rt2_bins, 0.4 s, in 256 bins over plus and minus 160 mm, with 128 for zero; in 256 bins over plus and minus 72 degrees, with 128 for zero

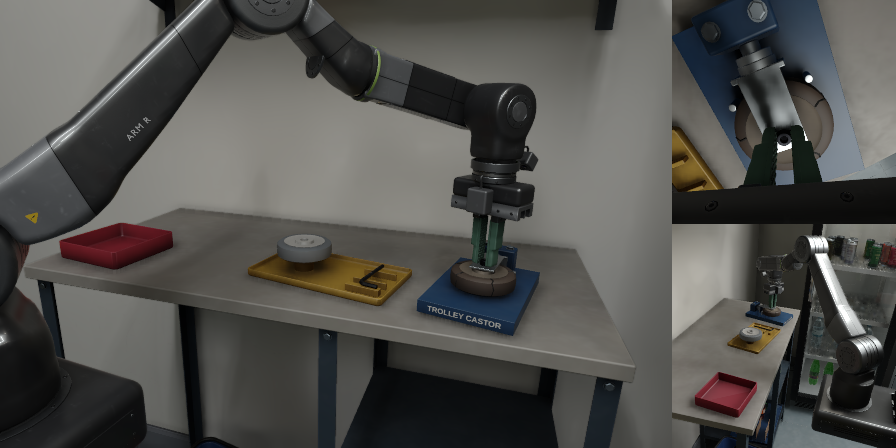R 519 -494 74, 1 0 -100, -42 -91 0, 12. Base. Camera -221 -540 324, 89 36 -27, 38 -92 2

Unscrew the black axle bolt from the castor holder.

0 128 128 128 128 128 216 233 128 128 128
